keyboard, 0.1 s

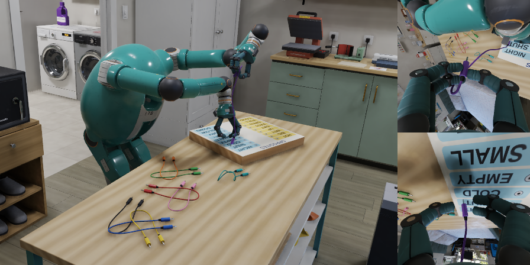R 163 630 1618, 14 91 -40, 80 13 59, 29, tips 0 -24 129, 12 23 130, -12 22 131. L 174 351 1619, -42 68 -60, 58 71 39, 2, tips 0 13 130, 12 -9 131, -12 -4 129. Base. Camera 705, 2 35 94, 100 -6 0

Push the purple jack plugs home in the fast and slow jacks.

R> d6 f1 s8 L> x2
